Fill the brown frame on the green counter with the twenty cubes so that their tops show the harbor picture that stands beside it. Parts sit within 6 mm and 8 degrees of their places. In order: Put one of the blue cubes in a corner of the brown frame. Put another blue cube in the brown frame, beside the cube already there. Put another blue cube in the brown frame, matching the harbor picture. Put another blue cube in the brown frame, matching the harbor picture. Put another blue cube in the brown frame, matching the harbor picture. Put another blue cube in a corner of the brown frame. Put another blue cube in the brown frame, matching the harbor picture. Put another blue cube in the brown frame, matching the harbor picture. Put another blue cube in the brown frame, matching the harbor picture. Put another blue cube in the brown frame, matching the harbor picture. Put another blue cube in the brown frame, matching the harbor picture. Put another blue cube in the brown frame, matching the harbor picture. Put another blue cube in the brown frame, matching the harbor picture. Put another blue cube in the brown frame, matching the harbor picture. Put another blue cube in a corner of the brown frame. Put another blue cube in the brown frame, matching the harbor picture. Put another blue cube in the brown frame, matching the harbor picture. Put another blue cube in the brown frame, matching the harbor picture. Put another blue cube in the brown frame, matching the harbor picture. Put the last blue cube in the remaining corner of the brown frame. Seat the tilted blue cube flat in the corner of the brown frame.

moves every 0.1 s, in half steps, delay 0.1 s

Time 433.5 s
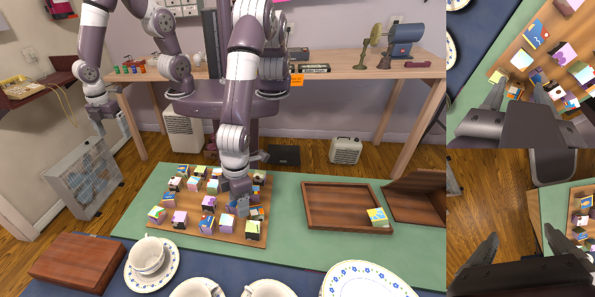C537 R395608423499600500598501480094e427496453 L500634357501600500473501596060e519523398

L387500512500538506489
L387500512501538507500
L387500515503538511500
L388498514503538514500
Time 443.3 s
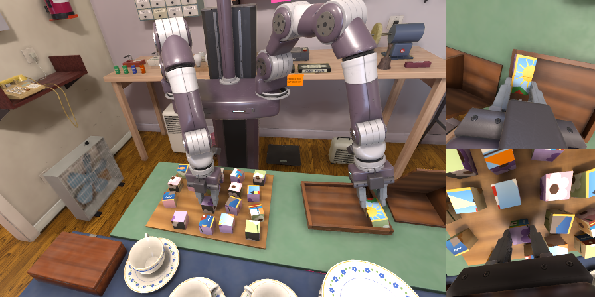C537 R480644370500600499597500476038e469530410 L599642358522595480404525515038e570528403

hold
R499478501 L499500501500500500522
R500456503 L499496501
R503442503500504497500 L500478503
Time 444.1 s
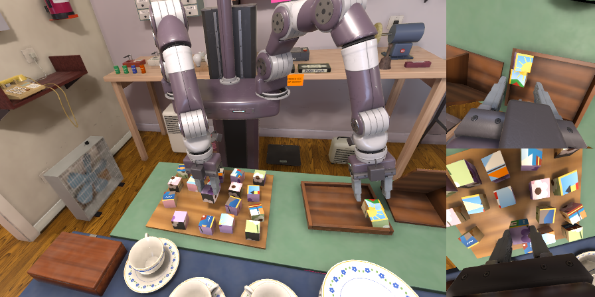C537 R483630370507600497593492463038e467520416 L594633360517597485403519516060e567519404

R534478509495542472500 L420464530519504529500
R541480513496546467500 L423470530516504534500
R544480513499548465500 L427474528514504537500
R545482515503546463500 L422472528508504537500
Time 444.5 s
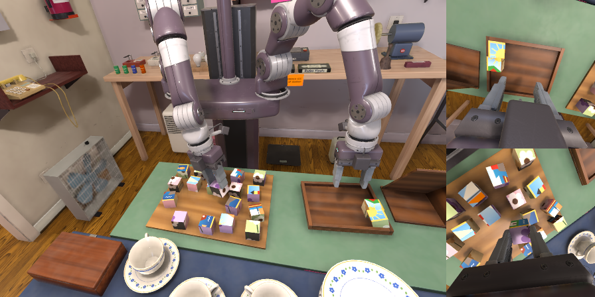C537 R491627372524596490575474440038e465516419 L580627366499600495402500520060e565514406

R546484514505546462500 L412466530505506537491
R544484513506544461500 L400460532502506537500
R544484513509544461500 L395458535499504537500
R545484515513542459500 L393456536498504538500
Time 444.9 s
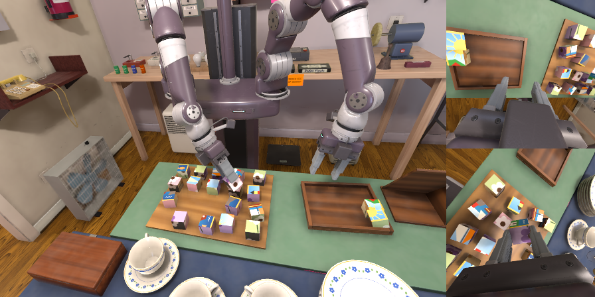C537 R500624375545588483543462418038e464516424 L562620371474596498406475523051e562509410

R546486516515540458500 L398456535498504538500
R545486515515538458500 L405462531498504535500
R544486513518536458500 L412468530497504531500
R539486515518532461500 L422480526497504528500
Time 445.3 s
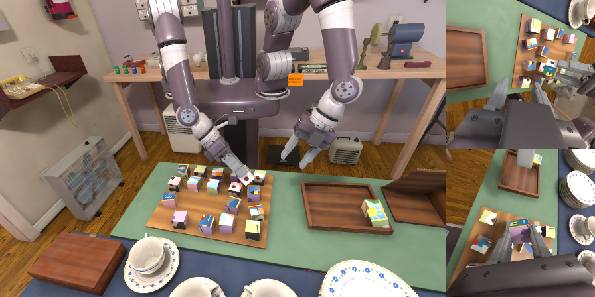C537 R510621378563574476506465407038e464518427 L541612378451587498415453526051e558505415

R535486513516526465500 L435492519497502523500
R531488512513520473500 L450504512498502516500e493510484
R527490510510512479500 L465510506500502511500e496512479
R515494507506506489500 L479510504e499512484
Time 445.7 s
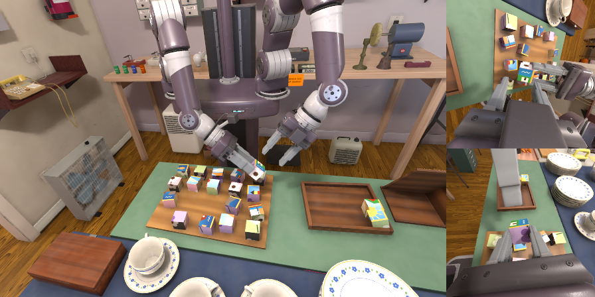C537 R517619381573562472483477404038e465521427 L529611381440580497423443528051e555505416

Le499506496
L499498504499500501500
hold
R500498503
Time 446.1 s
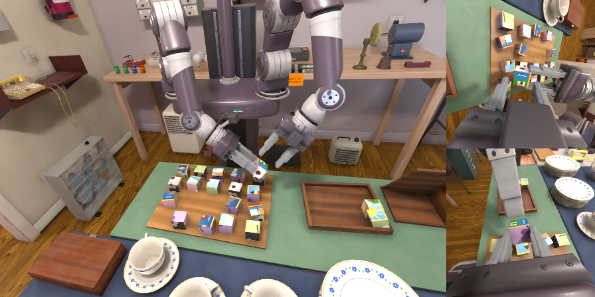C537 R519618381575560472480480404038e465522427 L528612381438579497424441528051e555506414

L496500501
L487510501
L477518500
L476522501
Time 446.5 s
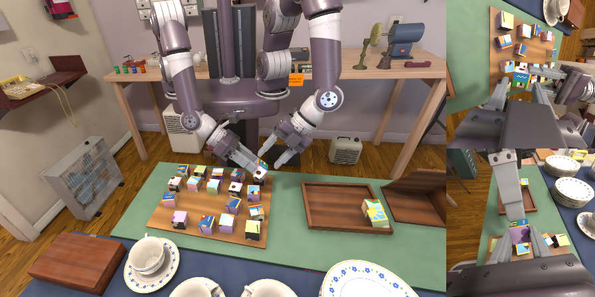C537 R519618381575560472480480404038e465522427 L526614381438578497424441528051e555507413

L479520501500500500500
L489512503
hold
hold
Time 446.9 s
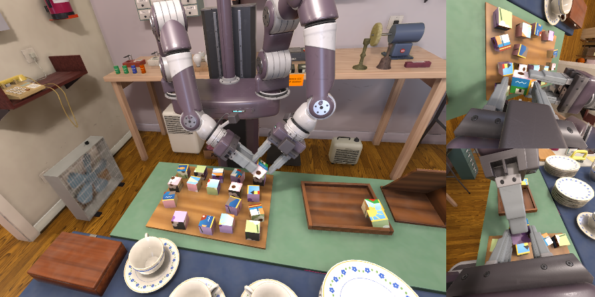C537 R519618381575560472480480404038e465522427 L523618381438578498424441528051e553510410

L497498503500500500460
L497498503500500500460
L499498501500500500461
hold
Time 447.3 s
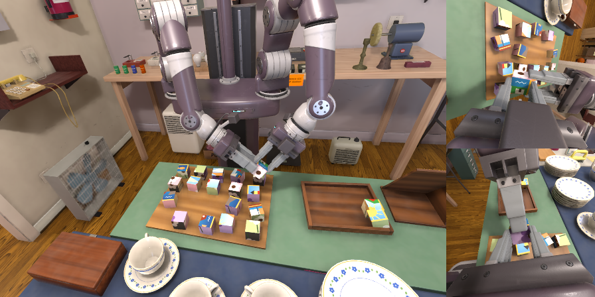C537 R519618381575560472480480404038e465522427 L523618381438578498424441528038e553510410

hold
hold
R497498503500500500511
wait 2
R500498503
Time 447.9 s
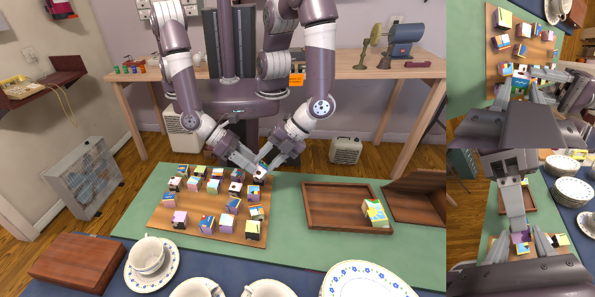C537 R519618381575560472480480404049e465522427 L523618381438578498424441528038e553510410

R494494506
R481484510
R467476512499498501511 L506492503503498500500
R457474511494496506500 L516484502504494499500
R453484503491490514500 L524484502510484496500
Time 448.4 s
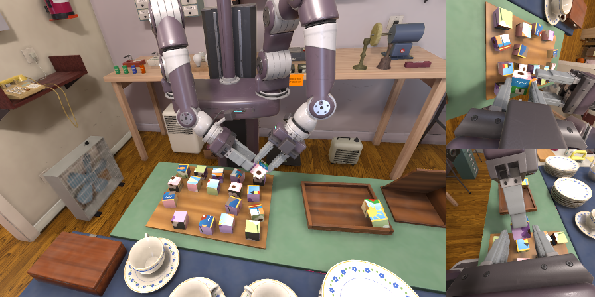C537 R515616382575560472481479404049e463519429 L523617381438578498424441527038e553510411

R451498492487482524500 L530492499519474493500
R448514481482474531500 L535500496527466491500
R442524472480468536500 L541506494531458486500
R438526471478464541500 L544508494531454486500
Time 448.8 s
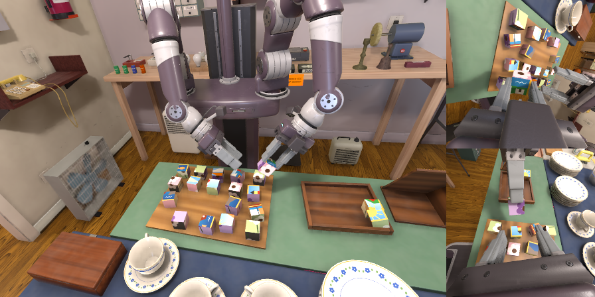C537 R504616380567570475500467406060e458516429 L531616380443582498418443501038e556507412

R435526468479460542500 L547508494531450486500
R434526469482456542500 L548508495530448485500
R434528469484456541500 L547508494530448485500
R434528469487454541489 L547508494530448485500
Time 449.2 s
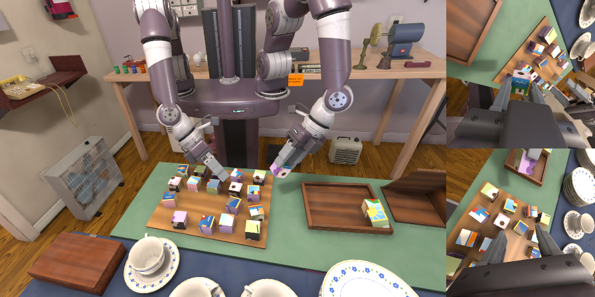C537 R492621373552583481534459415060e456516424 L539618379451587498419453464038e558507411

R435526468488454539500 L547508494527446485500
R435524468491452539500 L545508495524446485500
R434524469494450537500 L545508495521444485500
R434526469498450535500 L545508495521444485500
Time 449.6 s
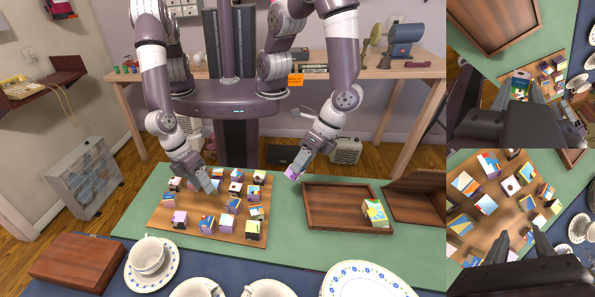C537 R478627366533594488571467437049e455519418 L550620377461592499437472428038e560507410

R433526471501450535500 L545508495521444485500
R437526472501452533500 L547506494519442485500
R447526476502456528500 L547506494516442485500
R459526484505464523500 L547506494516442485500
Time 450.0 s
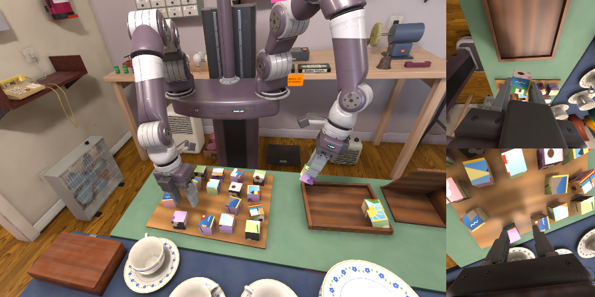C537 R465632359512599495594487468049e454525411 L560622375471596499470490405038e563507409

R473526490504474516500 L547506494514442483500
R486522497501486510500 L547506494513442485500
L548506495510440485500
L548506495509440483500
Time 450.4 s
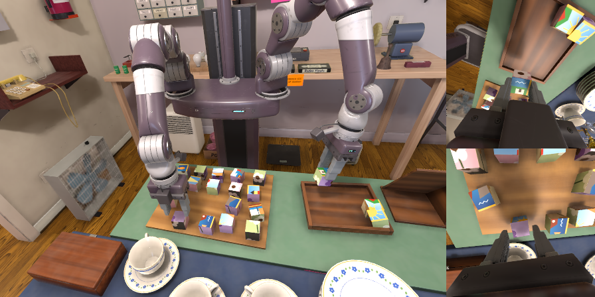C537 R458638356501600499599499487049e455532407 L570624374482598500511502401038e565508408

R500498503500500500500 L545506495506442480500
L545506495503442477500
L547506494500442475500
L547506494496442476500
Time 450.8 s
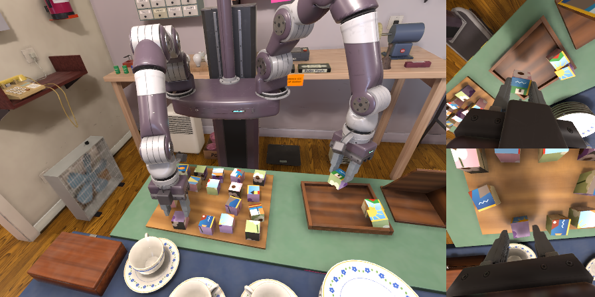C537 R458638356500600499599500487049e455532407 L580625372495600500552502414038e567510407

L547504494493442479500
L547504494492440483500
L545506495492440486500
L543508495492444489500
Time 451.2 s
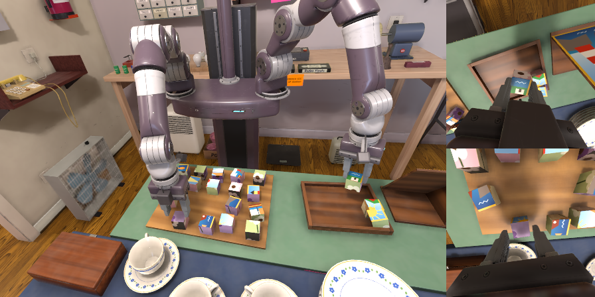C537 R458638356500600499599500487049e455532407 L591627370512599498585489448038e568512405

L537510495490450490500
L530512496492460491500
L523512498493470493500
L516508499496482496500
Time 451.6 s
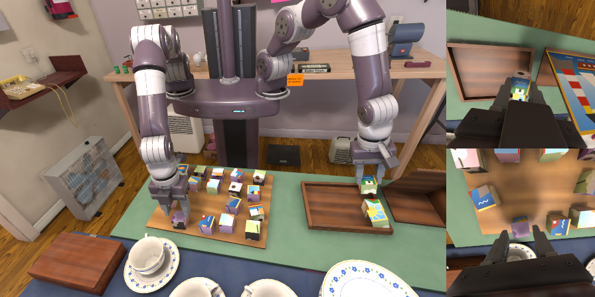C537 R458638356500600499599500487049e455532407 L598630369518598497596482477038e570515404

hold
hold
L497498503
hold
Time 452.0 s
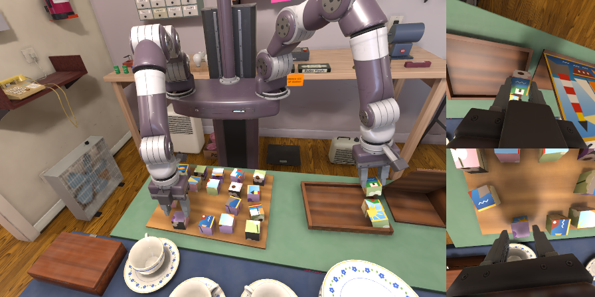C537 R458638356500600499599500487049e455532407 L601631368520598497597480485038e571517404

R499504501 L499508501
R499512501 L497528500
R499520501500502500500 L497540500
R499526501 L499542499
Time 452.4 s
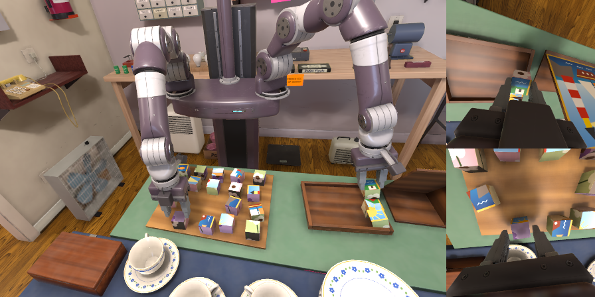C537 R458640356500600499599500487049e455533406 L600635368520598497597480485038e572519402

R499522501 L500534500
L501522499
L501510499
L500506500
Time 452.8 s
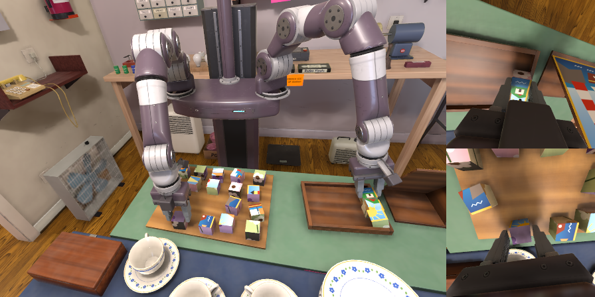C537 R458644356500600499599500486049e455536405 L601642368520598497597480485038e573525400

hold
hold
hold
R499498501500500500460
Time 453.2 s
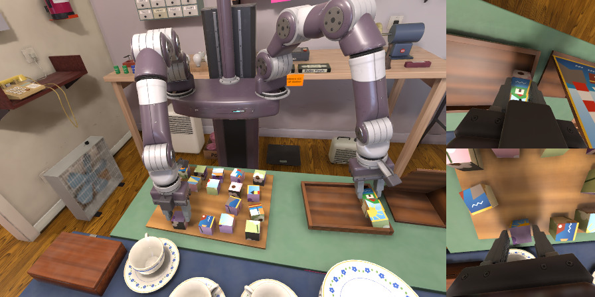C537 R458644356500600499599500486049e455536405 L601643367520598497597480485038e573526400

R499498501500500500460
R499498501500500500462
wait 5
L499498501
hold
hold
hold
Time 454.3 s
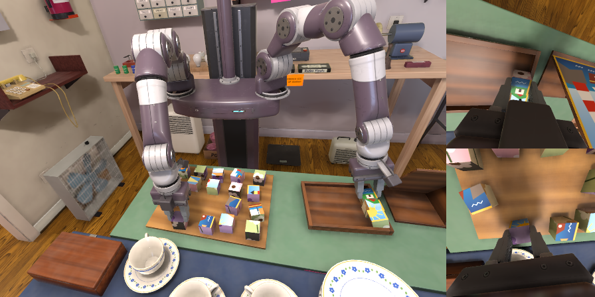C537 R458644356500600499599500486038e455536405 L601643367520598497597480485038e573526400

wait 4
R500476503 L499498501500500500522
R500454503 L499494501
R504440504500504497500 L500478503
R511440509499510493500 L497460503
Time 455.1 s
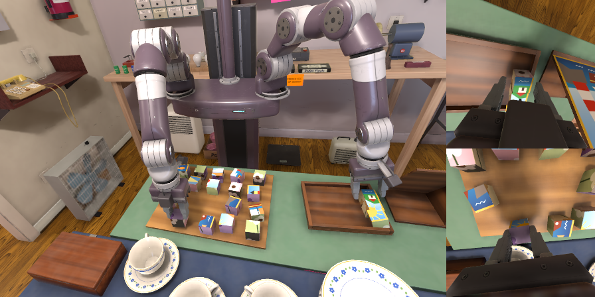C537 R459638356500600499599500486038e455531408 L601642367520598497597480485060e572525401

R524450513496520487500 L479446507501502507500
R538464516496532482500 L457440511503504517500
R551474521496540476500 L436448514504504524500
R562478527496546470500 L420460518504504530500
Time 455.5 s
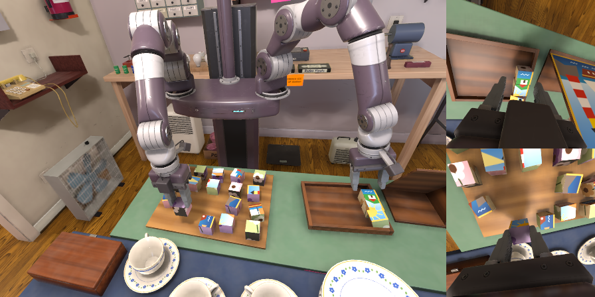C537 R465628358510599495594489469038e455523413 L595631368513599498598487483060e569516405

R569484528498550466500 L416470520504504535500
R572486531501552463500 L415472518501504538500
R572486531505550462500 L408468520499504537500
R572486531508548462500 L396464522499504537491
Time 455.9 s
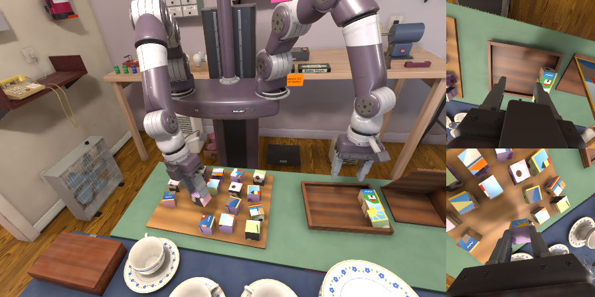C537 R478626364527595489576471442038e456519417 L580626372493600499598507481060e567511408

R570486529509546461500 L391460522498506538500
R572488531511546459500 L391458522497506537500
R572486531513546459500 L392458524497504537500
R572486531518544458500 L393460525497504537500
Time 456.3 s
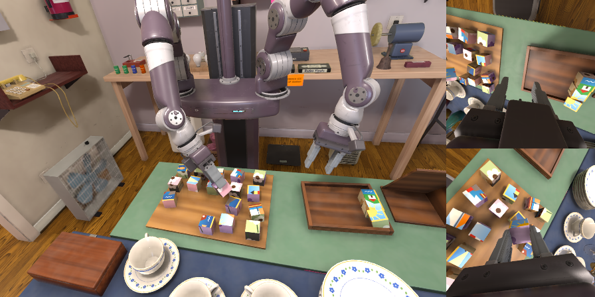C537 R493623370548586482542460419038e458518422 L559618376468595498592530477051e562506413

R572486531519540456500 L402466522497504534500
R569486531521538458500 L412472518498504530500
R563486528520534461500 L422482514497504525500
R555486525518528464500 L435494513498502521500
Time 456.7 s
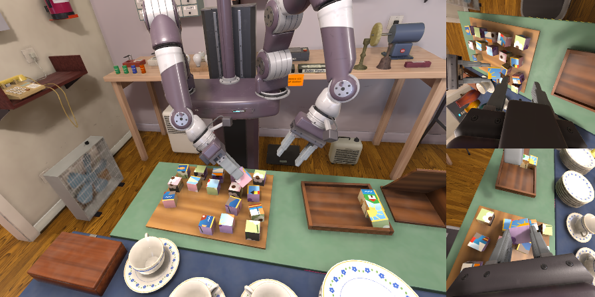C537 R508620376565572476503466406038e462519425 L539611380448585498583550474051e557503416

R548490523516522471500 L450506509498502516500
R538492519510514479500 L463512505498502510500
R522494512506506489500 L480508502498500507500
hold
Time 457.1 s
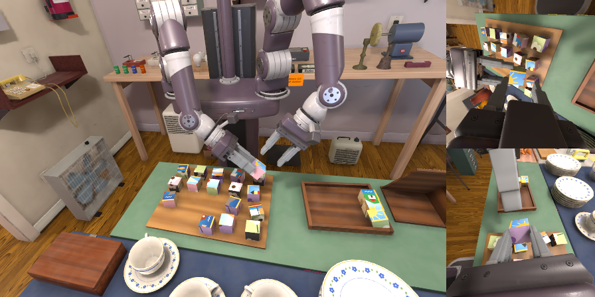C537 R519618381575560472481479404038e465522427 L528612381439579498576558472051e555506413

hold
hold
L489508503
L479518501
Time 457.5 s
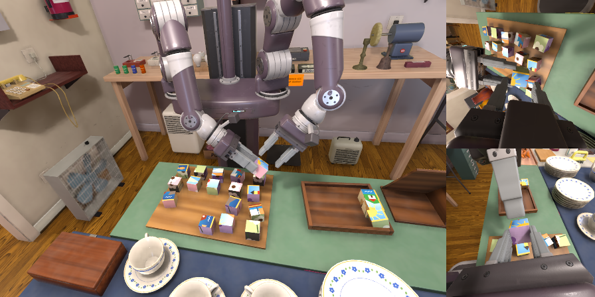C537 R519618381575560472481480404038e465522427 L528612381438578497576559472051e555506413

L475524500
R500498503 L480520500
L489512503
hold
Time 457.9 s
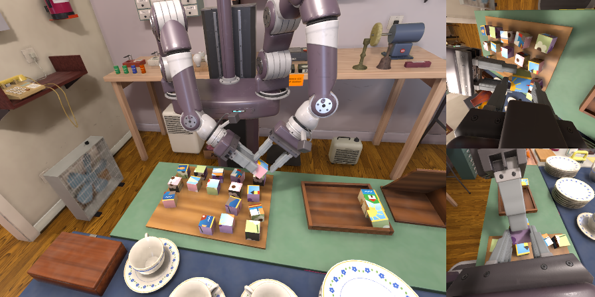C537 R519618381575560472481480404038e466522427 L523617381438578497576559472051e554509410

hold
L499498501500500500460
L499498501500500500460
L499498501500500500461
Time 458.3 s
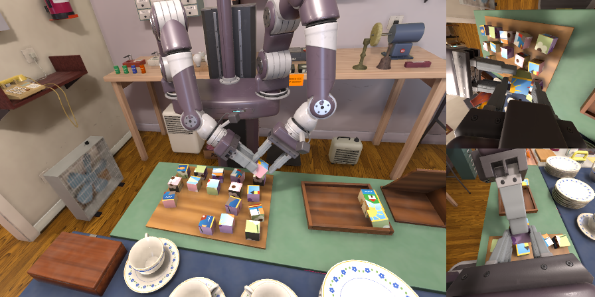C537 R519618381575560472481480404038e466522427 L523617381438578497576559472038e553509410

hold
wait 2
R499498501500500500511
hold
hold
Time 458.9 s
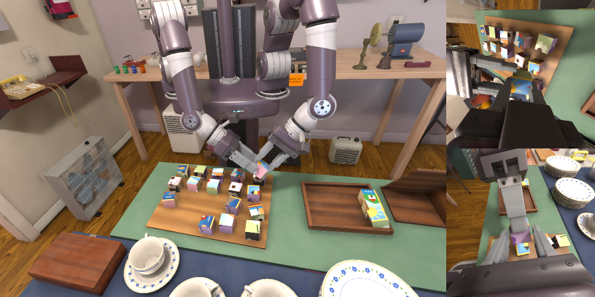C537 R519618381575560472481480404049e466522427 L523617381438578497576559472038e553509410

hold
R491494506
R481484510
R464476515503502500511 L504492501497504500500
R446472519507506502500 L514484500494506497500
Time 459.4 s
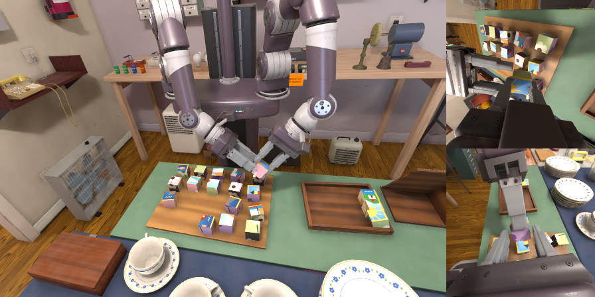C537 R517616382575560472481480404054e464520428 L523617381438578497575559472038e553509410

R432478521514510506500 L523484498489514494500
R422492523522514512500 L527492493482524490500
R418504521527518513500 L531500489476534487500
R413508520529520513500 L537506484471540484500
